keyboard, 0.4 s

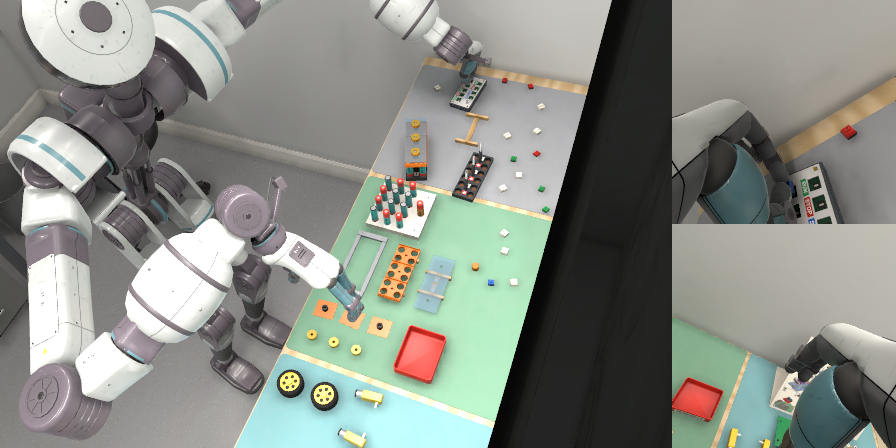R -181 1149 641, 0 100 0, 84 0 -54, 119, tips 21 -14 152, 30 130 154, 6 130 155. L 204 1526 1567, 0 100 0, -36 0 -93, 0, tips 24 -47 134, 28 -68 136, 9 -55 84. Base. Camera 1558, -11 82 57, 99 14 0

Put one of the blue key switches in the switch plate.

L> f7 middle 0 0 1
